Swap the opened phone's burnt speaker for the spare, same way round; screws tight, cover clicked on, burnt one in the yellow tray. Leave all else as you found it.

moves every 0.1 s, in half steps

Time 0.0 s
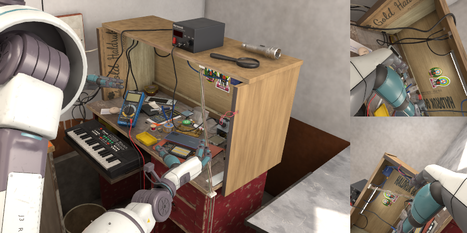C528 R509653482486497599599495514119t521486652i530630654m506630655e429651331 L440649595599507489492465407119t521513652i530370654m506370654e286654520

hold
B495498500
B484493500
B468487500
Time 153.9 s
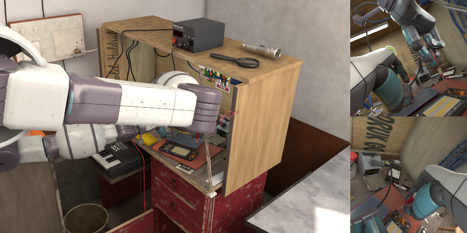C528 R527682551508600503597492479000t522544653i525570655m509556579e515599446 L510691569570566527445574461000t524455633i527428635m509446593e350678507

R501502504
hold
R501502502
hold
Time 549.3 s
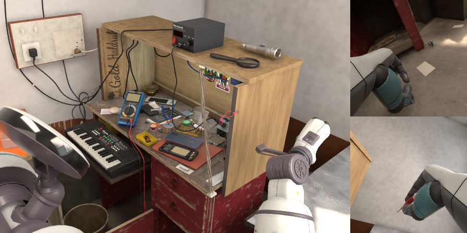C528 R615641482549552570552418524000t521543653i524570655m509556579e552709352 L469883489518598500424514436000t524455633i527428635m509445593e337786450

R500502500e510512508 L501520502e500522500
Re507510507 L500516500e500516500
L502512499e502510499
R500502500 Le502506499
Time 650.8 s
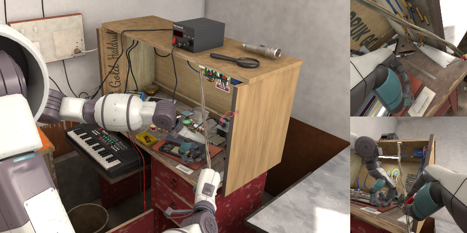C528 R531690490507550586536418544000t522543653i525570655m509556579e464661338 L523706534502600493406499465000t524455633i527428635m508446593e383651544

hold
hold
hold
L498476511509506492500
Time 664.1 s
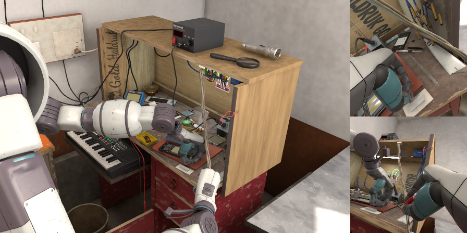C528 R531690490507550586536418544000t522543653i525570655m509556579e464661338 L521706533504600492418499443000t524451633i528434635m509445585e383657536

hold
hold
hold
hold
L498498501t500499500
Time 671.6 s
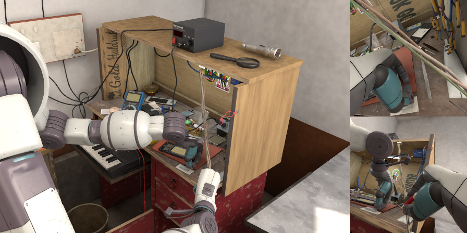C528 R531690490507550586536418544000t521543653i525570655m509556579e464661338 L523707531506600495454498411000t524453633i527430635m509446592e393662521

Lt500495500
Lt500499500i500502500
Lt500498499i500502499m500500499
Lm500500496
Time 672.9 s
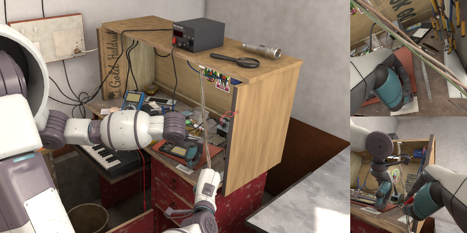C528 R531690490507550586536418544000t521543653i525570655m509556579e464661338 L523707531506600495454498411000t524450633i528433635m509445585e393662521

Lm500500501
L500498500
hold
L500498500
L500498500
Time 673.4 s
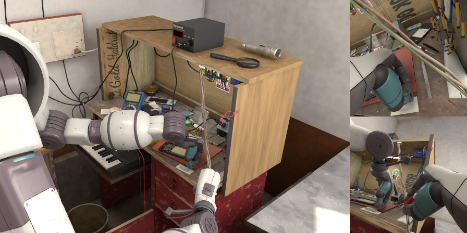C528 R531690490507550586536418544000t521543653i525570655m509556579e464661338 L523707531506600495454498411000t524450633i528433635m509445585e393662521

L500496500
L500496500
L498496501
L496498501
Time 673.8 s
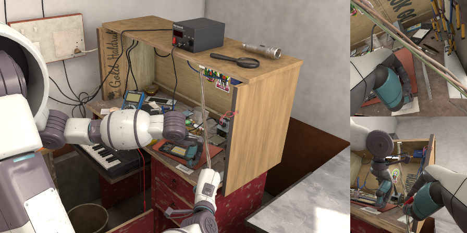C528 R531690490507550586536418544000t521543653i525570655m509556579e464661338 L523706531506600495454498411000t524450633i528433635m509445585e393662521

L492498503
L489500502
L488500503
hold
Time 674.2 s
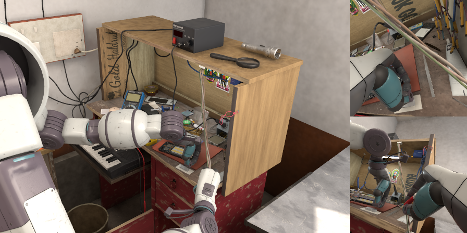C528 R531690490507550586536418544000t521543653i525570655m509556579e464661338 L521706532506600495454498411000t524450633i528433635m509445585e391663521

L497500502
hold
hold
L502500499500504500500
L503498498500516500500
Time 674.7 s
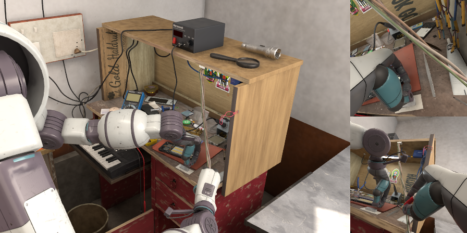C528 R531690490507550586536418544000t521543653i525570655m509556579e464661338 L521706532506600495453498412000t524450633i528433635m509445585e390663522

L506496498502532499500
L508496497502540499500
L508498497500542500500
L509498496500542500500e487480542
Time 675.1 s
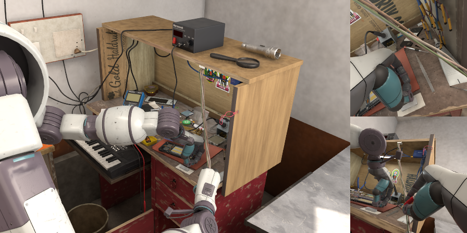C528 R531690490507550586536418544000t521543653i525570655m509556579e464661338 L522706531504600495436499423000t524450633i528433635m509445585e387661527

Rt503509497 L509496499503542501500
L508496497502542499500
L505498497500542500500
L504498499498542501500m500500499
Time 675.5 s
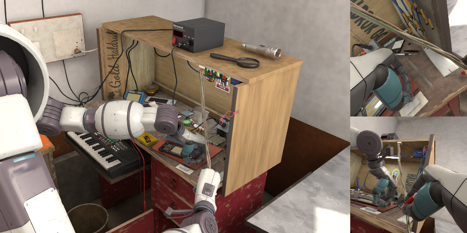C528 R531690490507550586536418544000t522543653i525570655m509556579e464661338 L524705530502600496414500448000t524450633i528433635m509445585e386656535

L504498502498542501500
L501500502497542499500
L501500502499542498500
L500500500499542498500
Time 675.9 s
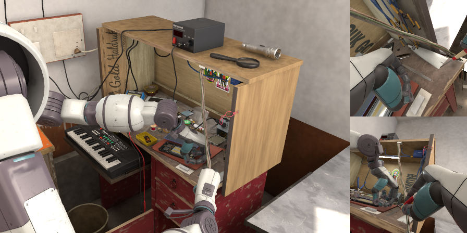C528 R531690490507550586536418544000t522543653i525570655m509556579e464661338 L524705530500600496403499476000t524450633i528433635m509445584e385651542

L501500502497542499500
L501500502497542499500e508464535
L503500501498542501500
L503498501498542501500
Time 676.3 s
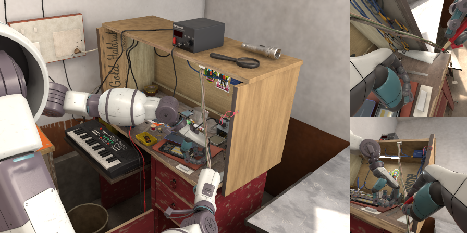C528 R531690490508550586536418544000t522543653i525570655m509556579e464661338 L525705530499600496400499505000t524450633i528433635m509445584e386645549

L503500501498542501500
L501500502499542498500
L500500500497542499500
L500500500498540501500
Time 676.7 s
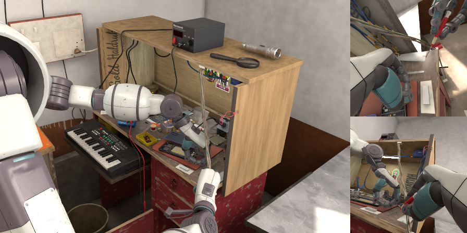C528 R531690490507550586536418544000t522543653i525570655m509556579e464661338 L525705530498600496406500534000t524450633i528433635m509445584e390640552

L502500499498540501500
L503500498500542500500
L503500498500542500500
L501500497501542502500
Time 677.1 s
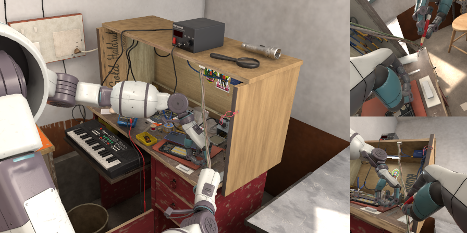C528 R531690490508550586536418544000t522543653i525570655m509556579e464661338 L525705530497600497420500560000t524450633i528433635m509445584e397637551

L500500500499542503500
L502498499499542503500
L502500499499540503500
L502500496500540500500
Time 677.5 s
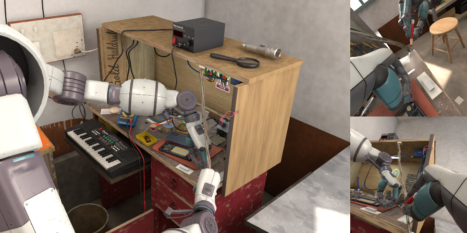C528 R531690490508550586536418544000t522543653i525570655m509556579e464661338 L525705530496600498441499581000t524450633i528433635m509445584e406633548

L501502497500542500500m500500501
L501500497501542502500
L502500499501540502500
Rt501509498 L502502499501540502500
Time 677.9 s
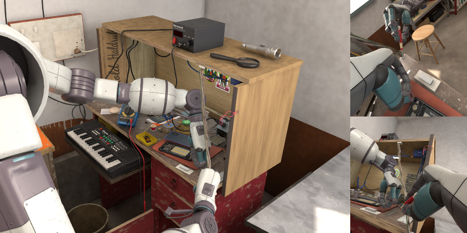C528 R531690490508550586536418544000t522543653i525570655m509556579e464661338 L525705529496600498464500593000t524450633i528433635m509445585e416629544

L502502499501540502500
L501500497501538502500
L499502498501536502500
L499508498501532502500
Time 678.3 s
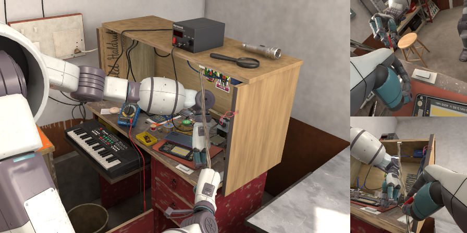C528 R531690490508550586536418544000t522543653i525570655m509556579e464661338 L525706529496600499494500600000t524450633i528433635m509445585e426624538

L501508497501526502500
L502506499503514501500
L500502500503506501500
hold
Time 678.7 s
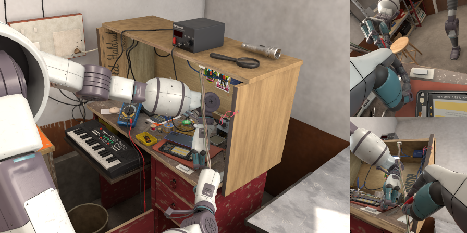C528 R531690490507550586536418544000t522543653i525570655m509556579e464661338 L525707529496600501506500600000t524450633i528433635m509445585e431622534

hold
hold
L500502500
hold
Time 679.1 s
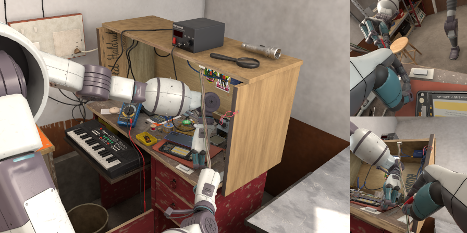C528 R531690490507550586536418544000t522543653i525570655m509556579e464661338 L525707529495600501507499600000t524450633i528433635m509445585e431621534

L500502500
L500502500
L500504500
hold
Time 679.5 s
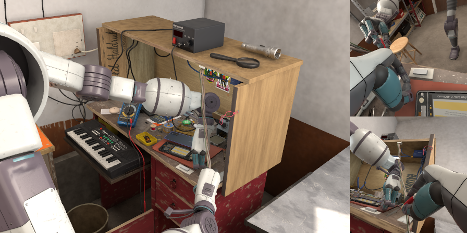C528 R531690490507550586536418544000t522543653i525570655m509556579e464661338 L525707529495600501507499600000t524450633i528434634m509445585e431621533

L500500500i500501500
hold
hold
hold
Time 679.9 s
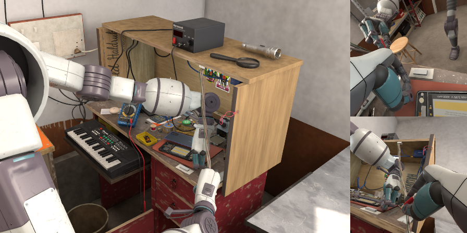C528 R531690490507550586536418544000t522543653i525570655m509556579e464661338 L525707529495600501507499600000t524450633i528433635m509445585e431622533

hold
hold
hold
hold
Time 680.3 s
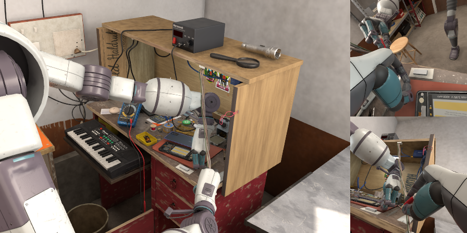C528 R531690490507550586536418544000t522543653i525570655m509556579e464661338 L525707529495600501507499600000t524450633i528433635m509445585e431622533

hold
L500502500
hold
L500504500
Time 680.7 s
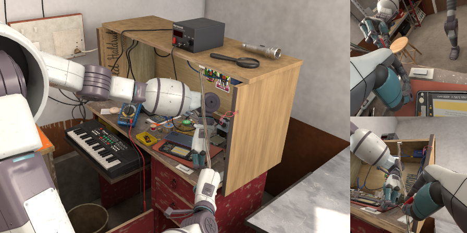C528 R531690490507550586536418544000t522543653i525570655m509556579e464661338 L525707529495600501507499600000t524450633i528433635m509445585e431621533

hold
L500500500
hold
hold
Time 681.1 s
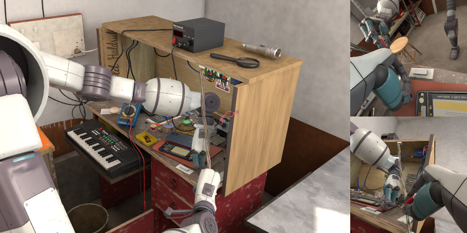C528 R531690490507550586536418544000t522543653i525570655m509556579e464661338 L525707529495600501507499600000t524450633i528433635m509445585e431622533

hold
hold
hold
hold
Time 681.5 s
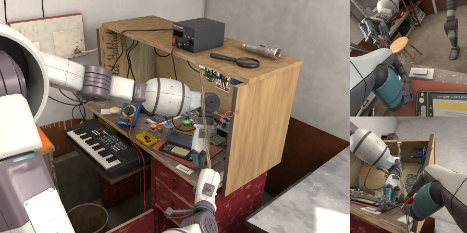C528 R531690490507550586536418544000t522543653i525570655m509556579e464661338 L525707529495600501507499600000t524450633i528433635m509445585e431622533

hold
hold
hold
Lt500499500i500501500m500500501
